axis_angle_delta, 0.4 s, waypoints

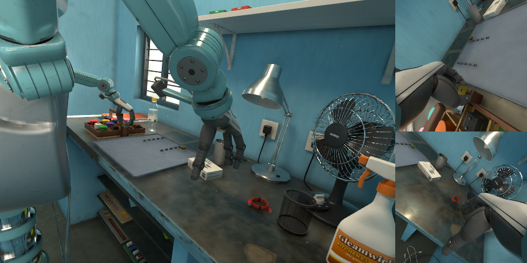R 302 -500 206, 0 0 -100, 100 0 0, 96, tips 15 -12 123, 21 106 124, 4 106 125. L 499 301 84, 0 0 -100, -86 52 0, 23, tips 15 -28 124, 22 -66 125, 4 -67 126. Base. Camera -10 -728 376, 71 66 -25, 70 -70 13

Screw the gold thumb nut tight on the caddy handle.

right position: 0.0 0.0 0.0
left position: 0.2 -0.1 0.0; rotation: 0.00 0.00 1.00 42.2; thumb: 0.0 0.0 0.0; index: 0.0 0.0 0.0; middle: 0.0 0.0 0.0
